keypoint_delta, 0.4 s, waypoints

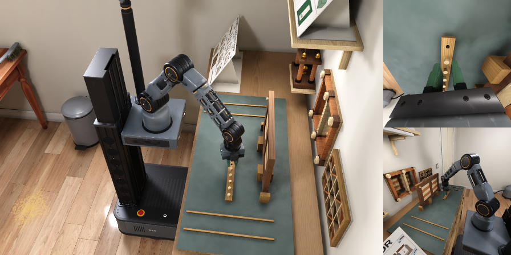R 139 1236 983, 2 100 -2, 99 -2 13, 22. Base. Camera 1322, -2 72 70, 100 3 0

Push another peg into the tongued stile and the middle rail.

R501535496496499504496500503 B500500500
